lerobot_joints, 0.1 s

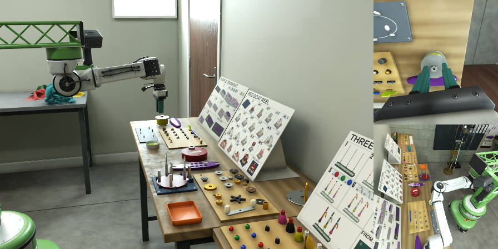R joints 2 97 -102 87 97 -79 83, 839 335 83, 0 0 -100, -1 100 0, 32. Torso joints 329. Base. Camera 267 -1594 564, 34 90 -27, 93 -36 -1
{"j1.pos": 2.0, "j2.pos": 96.8, "j3.pos": -101.6, "j4.pos": 87.0, "j5.pos": 97.3, "j6.pos": -78.9, "j7.pos": 83.0, "grip.pos": 35, "t1.pos": 328.5, "forward.pos": 0.0, "left.pos": 0.0, "turn_left.pos": 0.0}

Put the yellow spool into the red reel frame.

{"j1.pos": 2.3, "j2.pos": 96.4, "j3.pos": -101.4, "j4.pos": 85.6, "j5.pos": 97.2, "j6.pos": -79.2, "j7.pos": 81.4, "grip.pos": 35, "t1.pos": 328.5, "forward.pos": 0.1, "left.pos": -0.1, "turn_left.pos": 0.0}
